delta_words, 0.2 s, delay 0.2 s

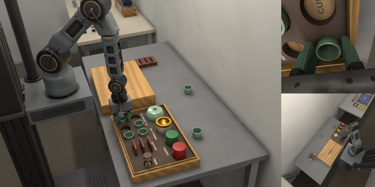R -147 882 1154, 0 100 0, -96 0 -28, 47. Base. Camera 1725, -4 55 84, 100 7 0

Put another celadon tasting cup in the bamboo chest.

R right 2 up 17 tipaway 0 B500500500
